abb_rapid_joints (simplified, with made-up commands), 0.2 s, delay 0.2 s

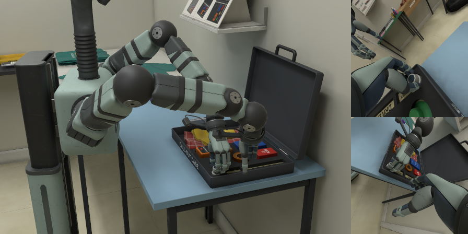R joints 148 45 18 92 17 -54 -99, 498 -279 936, 0 1 -100, 26 97 1, 75, tips 13 -5 104, 17 83 105, 3 83 106, -11 84 102. L joints 133 -14 32 94 -14 -15 -39, 436 -144 851, -6 -2 -100, -25 97 0, 27, tips 13 -19 104, 17 -57 105, 3 -59 106, -10 -53 102. Torso joints 613. Base. Camera 256 -1296 1484, 5 93 -37, 100 -6 -2
T_ROB_R: MoveAbsJ [147.6,44.7,18.4,92.3,17.2,-54.0,-99.0], v10, fine, tool0;
T_ROB_R: g_MoveTo 75.1;
T_ROB_R: Set_thumb [12.6,-4.5,104.5];
T_ROB_R: Set_index [17.1,83.3,105.3];
T_ROB_R: Set_middle [3.0,83.1,105.8];
T_ROB_R: Set_ring [-10.6,83.5,102.2];
T_ROB_L: MoveAbsJ [133.5,-13.7,32.5,94.0,-14.4,-14.7,-38.9], v10, fine, tool0;
T_ROB_L: g_MoveTo 27.0;
T_ROB_L: Set_thumb [12.5,-18.6,104.4];
T_ROB_L: Set_index [17.5,-57.2,105.5];
T_ROB_L: Set_middle [3.2,-59.2,105.6];
T_ROB_L: Set_ring [-10.1,-52.9,102.4];
Set_torso [612.8];
Set_base [0.0,0.0,0.0];

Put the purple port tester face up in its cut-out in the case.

T_ROB_R: Set_thumb [12.4,-5.0,104.3];
T_ROB_R: Set_index [17.0,83.2,105.4];
T_ROB_R: Set_middle [3.0,83.3,105.8];
T_ROB_R: Set_ring [-10.5,83.7,102.2];
T_ROB_L: g_MoveTo 33.4;
T_ROB_L: Set_thumb [12.6,-16.4,104.3];
T_ROB_L: Set_index [17.4,-61.7,105.5];
T_ROB_L: Set_middle [3.2,-62.5,105.6];
T_ROB_L: Set_ring [-10.1,-61.5,102.4];
